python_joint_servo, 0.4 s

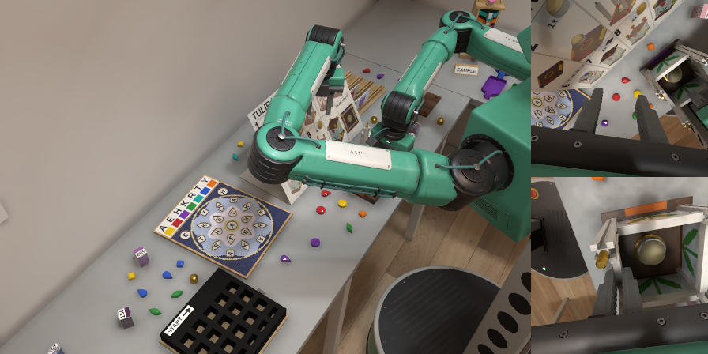R joints 90 -3 -95 109 -92 85 6, 349 142 102, 0 0 -100, 96 29 0, 8. L joints 113 56 -99 115 -74 95 22, 505 274 262, -1 0 -100, -58 -81 0, 40. Torso joints 588. Base. Camera -318 1025 1176, 56 -39 -73, -58 -82 -1
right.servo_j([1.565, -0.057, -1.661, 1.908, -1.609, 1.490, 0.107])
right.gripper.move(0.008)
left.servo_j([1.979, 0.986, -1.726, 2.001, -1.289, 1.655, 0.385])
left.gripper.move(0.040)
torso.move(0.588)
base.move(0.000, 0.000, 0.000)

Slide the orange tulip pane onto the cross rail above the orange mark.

right.servo_j([1.563, -0.054, -1.662, 1.910, -1.612, 1.487, 0.106])
right.gripper.move(0.023)
base.move(0.000, 0.000, -0.001)
